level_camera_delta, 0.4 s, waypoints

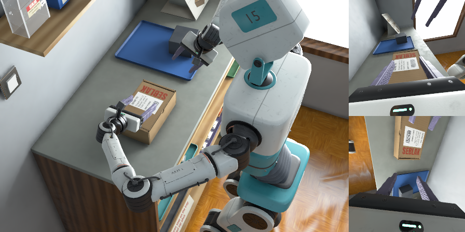R 23 1234 1281, -37 85 37, -78 -50 38, 70. L -137 1322 1156, 40 37 84, 90 0 -43, 88. Base. Camera 2309, -1 77 64, 100 1 0

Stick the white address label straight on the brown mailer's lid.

R500500500 L494459435500500500500 B500500500
